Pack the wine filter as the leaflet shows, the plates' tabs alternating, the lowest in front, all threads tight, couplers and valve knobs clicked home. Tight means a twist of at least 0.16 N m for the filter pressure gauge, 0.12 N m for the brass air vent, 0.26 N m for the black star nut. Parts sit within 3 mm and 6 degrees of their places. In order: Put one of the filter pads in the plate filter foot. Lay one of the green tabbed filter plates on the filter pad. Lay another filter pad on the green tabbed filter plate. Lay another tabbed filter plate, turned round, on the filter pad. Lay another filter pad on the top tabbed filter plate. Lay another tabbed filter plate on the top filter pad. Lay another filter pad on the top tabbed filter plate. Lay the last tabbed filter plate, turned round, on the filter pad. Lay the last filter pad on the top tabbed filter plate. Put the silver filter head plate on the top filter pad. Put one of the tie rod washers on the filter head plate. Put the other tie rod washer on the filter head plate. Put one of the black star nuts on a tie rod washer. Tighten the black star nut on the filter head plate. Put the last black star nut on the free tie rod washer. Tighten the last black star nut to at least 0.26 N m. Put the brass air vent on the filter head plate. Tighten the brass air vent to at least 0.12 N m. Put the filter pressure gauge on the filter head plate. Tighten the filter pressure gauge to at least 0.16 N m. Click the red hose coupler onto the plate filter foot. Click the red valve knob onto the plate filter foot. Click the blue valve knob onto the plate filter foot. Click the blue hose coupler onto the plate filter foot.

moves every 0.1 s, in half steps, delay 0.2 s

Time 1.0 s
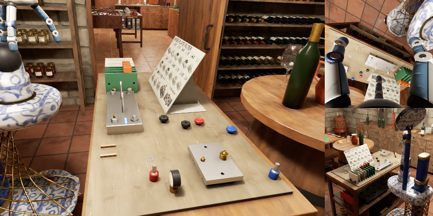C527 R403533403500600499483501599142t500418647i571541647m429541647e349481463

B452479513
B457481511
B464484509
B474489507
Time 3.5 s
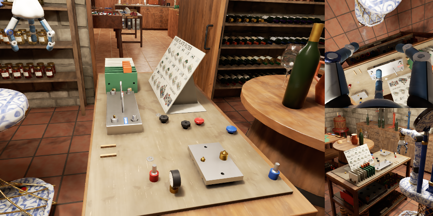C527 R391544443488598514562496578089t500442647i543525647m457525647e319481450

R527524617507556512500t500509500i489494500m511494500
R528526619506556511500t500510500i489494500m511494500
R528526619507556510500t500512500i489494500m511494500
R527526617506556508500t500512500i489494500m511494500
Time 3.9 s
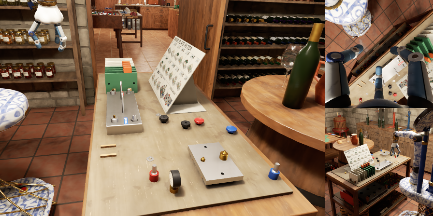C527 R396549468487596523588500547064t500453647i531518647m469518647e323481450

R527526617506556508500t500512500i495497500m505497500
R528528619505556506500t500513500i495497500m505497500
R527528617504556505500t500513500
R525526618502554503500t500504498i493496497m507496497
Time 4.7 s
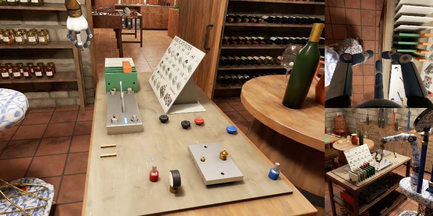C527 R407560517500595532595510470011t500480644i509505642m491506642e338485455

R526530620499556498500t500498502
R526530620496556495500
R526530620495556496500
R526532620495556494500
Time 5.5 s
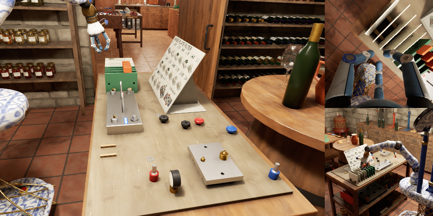C527 R418573566522596517545505411026t500479647i518510647m482510647e356502487

R516524558497526492500
R513528530498514494500
R511532512
R510520503
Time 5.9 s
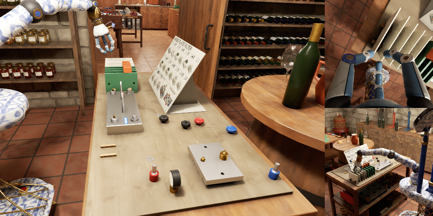C527 R421578581529596507523501403026t500479647i518510647m482510647e358524508

hold
hold
hold
hold
hold
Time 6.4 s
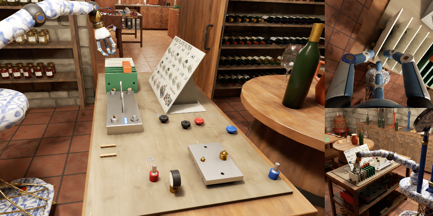C527 R423582582530595507522500403026t500479647i518510647m482510647e359528511

R514514499
R526526501
R527532503
R518530501502500499500
R513528500
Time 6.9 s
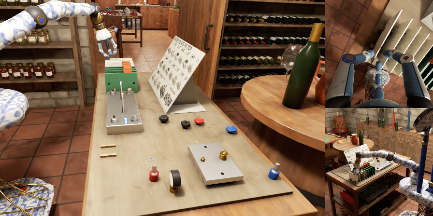C527 R426584582530595507522500403026t500479647i518510647m482510647e360532512

R510526500
R507518502
hold
hold
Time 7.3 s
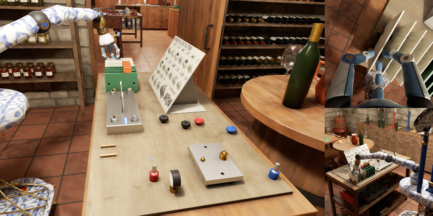C527 R429590583530595507522500403026t500479647i518510647m482510647e362535512

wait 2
Rt500503500i497498500m503498500
Rt500505500i495497500m505497500
Rt500505500
Rt500505500i495497500m505497500
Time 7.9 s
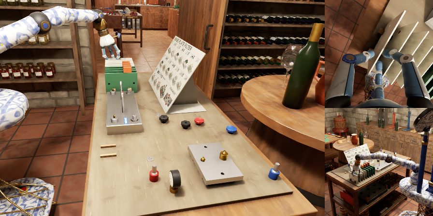C527 R429591583530595507522500403023t500480647i517510647m483510647e362536512

Rt500505500i495497500m505497500
Rt500505500i495497500m505497500
Rt500505500i495497500m505497500
Rt500506500i495497500m505497500
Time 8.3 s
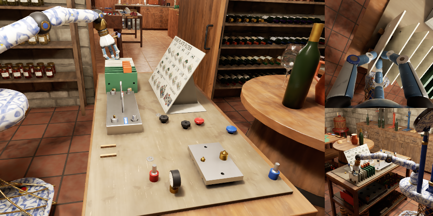C527 R429591583530595507522500403010t500487647i511506647m489506647e362536512

Rt500500499i494496499m501499499
Rt500508496i490493494m510494494
Rt500521486i476485479m525485479
Rt500532477i466479464m535479465
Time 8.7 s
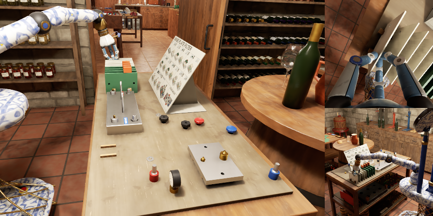C527 R429591583530595507522500403004t500488648i507505648m492505647e362536512

R499496498t500534474i465478460m537478460
R493478498t500532475i465479460m536479461
R488458497t500532476i465479461
R482444496502502499500
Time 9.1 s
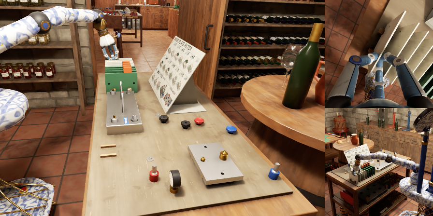C527 R429591583530595507522500403000t500491646i505504646m495504645e362536512

R479436495505504496500
R478422487517508493500
R479412475530514487500
R489410451545514487500e453352383
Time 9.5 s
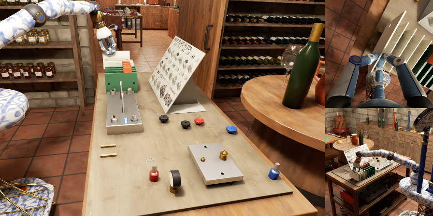C527 R425579582532594510521503402000t500491646i505504646m495504645e360528510

R498418430556510488500e453366358
R509434404563508491500
R516454391564510495500
R520474399552512496500
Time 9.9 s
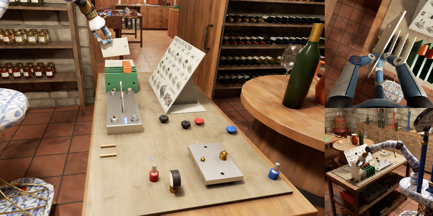C527 R424561572542583537514535407000t500491645i505504646m495504645e350500488

R520490416539514499500
R518500430532514499500
R519502429530514500500
R519504421529518499500
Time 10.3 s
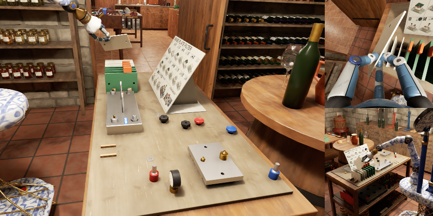C527 R428556553549564559508564424000t500491645i505504646m495504645e343488464

R519508419529520499500
R520510413529524499500
R525514399532532496500
R524520385535540494500
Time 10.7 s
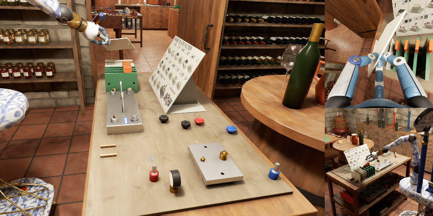C527 R432557537558551564499578438000t500491645i505504646m495504645e346488446

R525526379534544492500e529548394
R525532379533548491500e527548418
R525538382529552489500e535550439
R525542382527554485500e544556452
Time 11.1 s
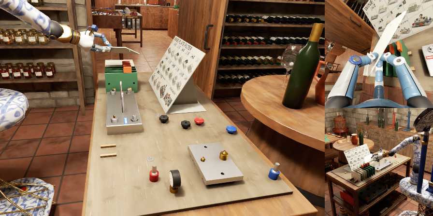C527 R437561513577534554488591460000t500491645i505504646m495504645e352496422

R523546383524554482500e557562466
R523548386523554481500
R523550393522554479500
R522550402520550480500
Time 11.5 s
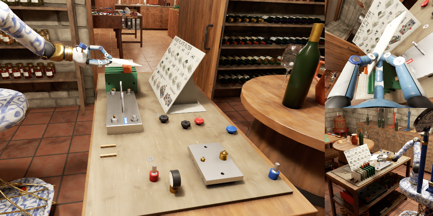C527 R443569487595517526488598483000t500491645i505504646m495504645e360507411

R516546421514540482500
R512538442509530486500
R506534468506518491500
R504530489
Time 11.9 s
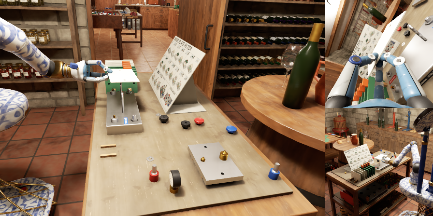C527 R446577467600502497498600498000t500491645i505504646m495504645e373522408

R502518499502502499500
hold
R501502502500502500500
hold
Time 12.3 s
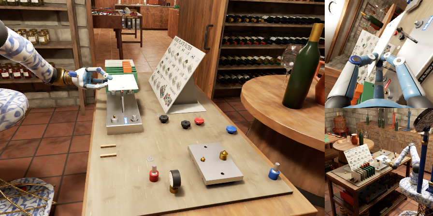C527 R447582464600500491500600500000t500491645i505504646m495504645e378530408

hold
hold
R498512497498500501500
R496524495497502500500
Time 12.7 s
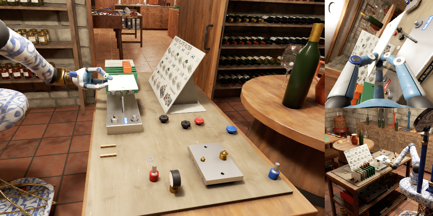C527 R447582464600500490500600500000t500491645i505504646m495504645e378530409

R498524497497502500500
R500516500
R500514500
R500514500
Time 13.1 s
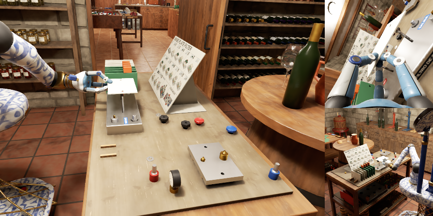C527 R447586464599499490500600498000t500491645i505504646m495504645e380533409

R500514500499500506500
R500518500498500511500
R498530501497500520500
R498540501495500526500
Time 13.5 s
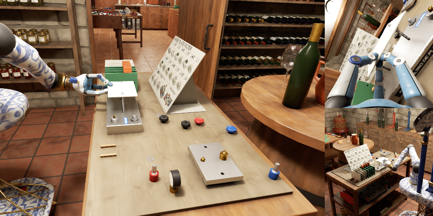C527 R447589464599502490498600498000t500491645i505504646m495504645e381535409

R500542500495500526500
R500536500495500521500
R500528500497500512500
R500520500
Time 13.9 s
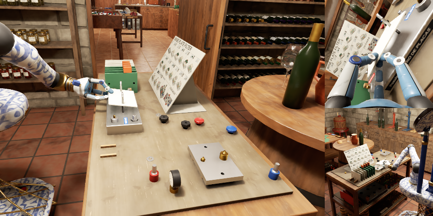C527 R447598464598518489482598495000t500491645i505504646m495504645e381534409

R500512500
hold
hold
hold
